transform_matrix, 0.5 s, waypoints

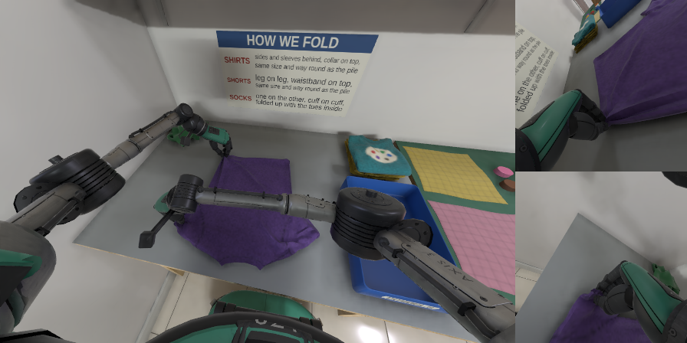R 317 291 45, 2 0 -100, 31 95 1, 0, tips 14 37 124, 20 52 126, 2 48 126, -12 47 122, -28 49 109. L 623 239 33, 8 0 -100, -24 97 -2, 0, tips 15 -41 125, 17 -55 125, 3 -50 126, -12 -47 122, -27 -49 109. Base. Head 9 43. Camera 128 13 528, 64 11 -76, 15 -99 -2
right matrix: -0.952 0.305 0.015 0.317 0.305 0.952 0.004 0.291 -0.013 0.009 -1.000 0.045; gripper: 0.000; thumb: 0.014 0.037 0.124; index: 0.020 0.052 0.126; middle: 0.002 0.048 0.126; ring: -0.012 0.047 0.122; little: -0.028 0.049 0.109
left matrix: -0.966 -0.244 0.084 0.623 -0.244 0.970 0.003 0.239 -0.083 -0.018 -0.996 0.033; gripper: 0.000; thumb: 0.015 -0.041 0.125; index: 0.017 -0.055 0.125; middle: 0.003 -0.050 0.126; ring: -0.012 -0.047 0.122; little: -0.027 -0.049 0.109
base: 0.000 0.000 0.000
head: 0.151 0.751

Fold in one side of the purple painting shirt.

right matrix: -0.984 0.175 0.009 0.321 0.175 0.985 0.001 0.218 -0.009 0.003 -1.000 0.090; thumb: 0.019 0.071 0.108; index: 0.019 0.033 0.117; middle: 0.005 0.038 0.120; ring: -0.012 0.046 0.122; little: -0.028 0.050 0.109
left matrix: -0.973 -0.216 0.084 0.624 -0.215 0.976 0.013 0.213 -0.085 -0.005 -0.996 0.056; thumb: 0.019 -0.075 0.107; index: 0.019 -0.037 0.118; middle: 0.005 -0.039 0.120; little: -0.027 -0.049 0.110
head: 0.149 0.750
